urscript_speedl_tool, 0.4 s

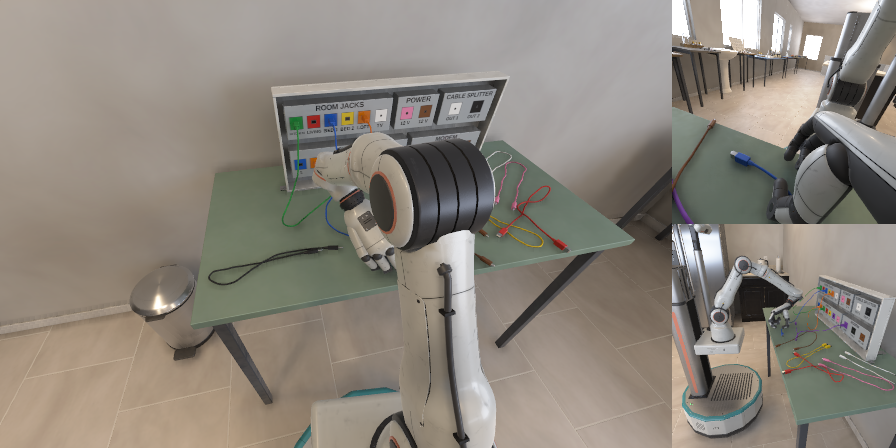R 172 573 454, 49 87 1, 28 -15 -95, 19, tips 24 38 155, 24 95 157, 9 62 105, -14 58 92, -30 56 83. Base. Camera 583, 0 70 72, 100 0 0

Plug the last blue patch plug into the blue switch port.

speedl(in_tool([0.011, -0.002, -0.011, 0.09, 0.01, 0.00]), a=5)
rq_move(231)
set_thumb([0.000, 0.014, -0.002])
set_index([0.001, -0.013, -0.002])
set_middle([0.000, -0.003, 0.001])
set_ring([0.000, -0.001, 0.002])
set_little([-0.001, 0.000, 0.003])
set_base([0.000, 0.000, 0.000])
